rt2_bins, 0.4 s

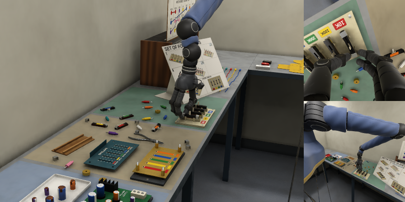R 480 -510 891, 10 -2 -99, 86 50 7, 17, tips 0 -22 176, 15 19 179, -15 16 177. Base. Camera 902 998 1465, -18 -93 -32, -98 18 2

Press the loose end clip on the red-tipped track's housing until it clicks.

0 128 127 131 128 128 128 226 128 129 128 128 128 128 128 129 128 128 128 128
